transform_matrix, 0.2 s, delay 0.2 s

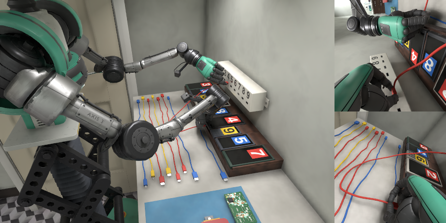R 487 6 877, -19 0 -98, 25 97 -4, 0, tips 18 39 107, 20 53 109, 6 45 62, -11 43 56, -22 42 50. L 637 103 1017, 82 -16 -55, 18 98 -3, 1, tips 18 -36 124, 16 -60 126, 7 -45 63, -11 -43 56, -22 -42 51. Base. Camera 214 -686 1418, 18 83 -52, 97 -25 -6
right matrix: -0.949 0.254 -0.185 0.487 0.258 0.966 0.004 0.006 0.180 -0.044 -0.983 0.877; gripper: 0.000; thumb: 0.018 0.039 0.107; index: 0.020 0.053 0.109; middle: 0.006 0.045 0.062; ring: -0.011 0.043 0.056; little: -0.022 0.042 0.050
left matrix: -0.543 0.177 0.821 0.637 0.076 0.984 -0.162 0.103 -0.836 -0.026 -0.548 1.017; gripper: 0.001; thumb: 0.018 -0.036 0.124; index: 0.016 -0.060 0.126; middle: 0.007 -0.045 0.063; ring: -0.011 -0.043 0.056; little: -0.022 -0.042 0.051
base: 0.000 0.000 0.000

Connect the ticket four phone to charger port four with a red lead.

right matrix: -0.948 0.250 -0.196 0.491 0.278 0.952 -0.127 0.003 0.155 -0.175 -0.972 0.880; thumb: 0.019 0.054 0.098; index: 0.022 0.039 0.099; ring: -0.011 0.043 0.055; little: -0.022 0.042 0.051
left matrix: -0.543 0.174 0.822 0.642 0.074 0.984 -0.160 0.104 -0.837 -0.026 -0.547 1.015; gripper: 0.000; thumb: 0.020 -0.070 0.107; index: 0.023 -0.025 0.107; ring: -0.011 -0.043 0.055
